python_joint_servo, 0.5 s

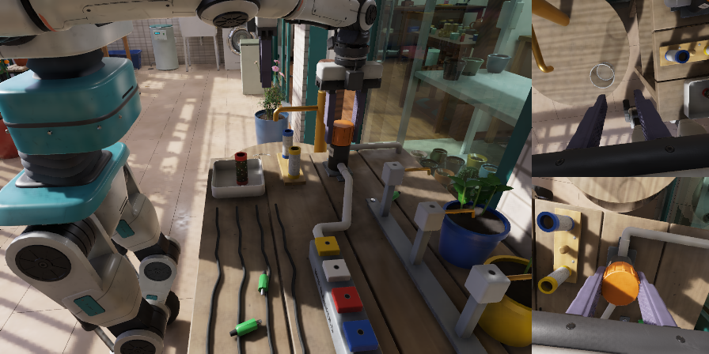R joints 93 -9 -116 32 -66 79 127, 597 -7 88, 0 0 -100, 100 2 0, 49. L joints 99 46 -94 107 -83 91 -119, 440 196 173, 0 0 -100, 0 -100 0, 44. Torso joints 383. Camera 361 -684 401, 7 85 -52, 100 -9 -1
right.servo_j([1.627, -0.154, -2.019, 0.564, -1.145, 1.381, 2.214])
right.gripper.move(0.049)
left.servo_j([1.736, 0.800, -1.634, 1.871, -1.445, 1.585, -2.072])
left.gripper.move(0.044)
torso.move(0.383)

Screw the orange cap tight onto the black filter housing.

right.servo_j([1.648, -0.162, -2.089, 0.569, -1.073, 1.362, 2.851])
right.gripper.move(0.064)
left.servo_j([1.738, 0.800, -1.633, 1.870, -1.443, 1.587, -2.072])
torso.move(0.382)
